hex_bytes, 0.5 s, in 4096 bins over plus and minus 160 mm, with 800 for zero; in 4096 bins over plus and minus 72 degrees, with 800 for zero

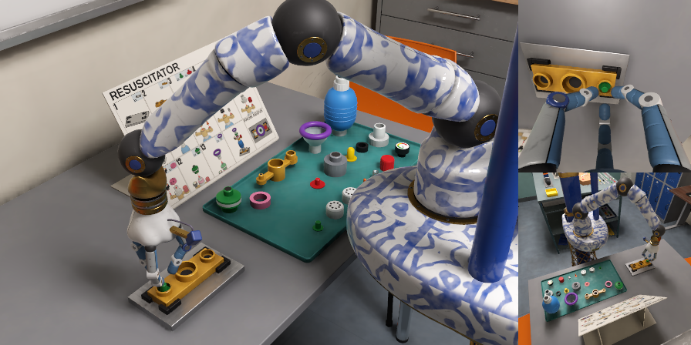R -203 750 823, 0 100 0, -89 0 -45, 23, tips 0 -19 146, 17 10 146, -17 10 146. Base. Camera 833, -2 55 83, 100 3 0

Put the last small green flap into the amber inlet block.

7FD7F9755800800800C258007B48008388288027C68147FF800800800
